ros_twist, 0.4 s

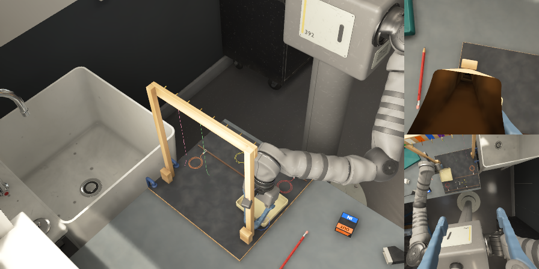R 316 -126 1396, 0 0 -100, 0 -100 0, 124. L 607 135 821, 28 1 -96, 2 -100 0, 13. Camera 1148 590 2097, -41 -49 -77, -69 72 -8

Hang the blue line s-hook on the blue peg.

right_twist: {linear: {x: 0.000, y: 0.000, z: 0.000}, angular: {x: 0.00, y: 0.00, z: 0.00}}
right_gripper: {position: 0.124}
left_twist: {linear: {x: -0.001, y: -0.001, z: -0.026}, angular: {x: 0.00, y: 0.00, z: 0.00}}
left_gripper: {position: 0.013}
